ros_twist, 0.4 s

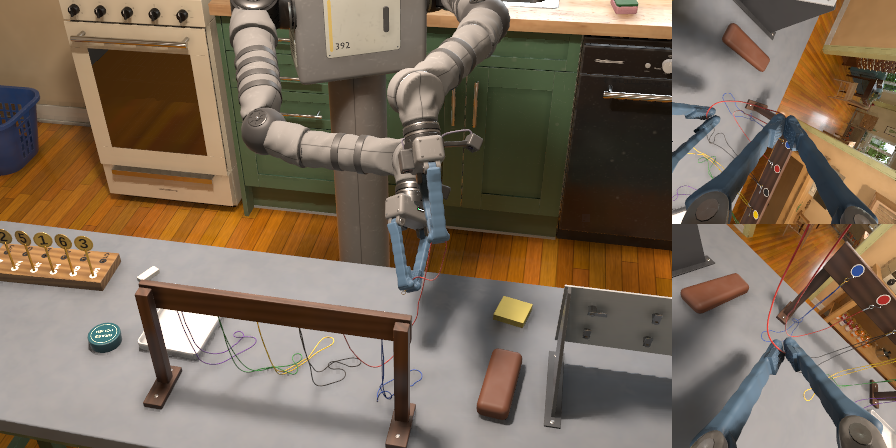R 785 -65 959, 80 -23 -55, 19 -77 61, 1. L 837 -29 1103, 72 -3 -69, 69 -3 72, 0. Camera 1907 -356 1965, -79 12 -60, 18 98 -5

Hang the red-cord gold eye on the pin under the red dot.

right_twist: {linear: {x: -0.011, y: -0.112, z: 0.052}, angular: {x: -1.52, y: 0.14, z: 0.69}}
right_gripper: {position: 0.000}
left_twist: {linear: {x: 0.030, y: -0.024, z: -0.073}, angular: {x: -0.03, y: -0.19, z: -0.32}}
left_gripper: {position: 0.000}
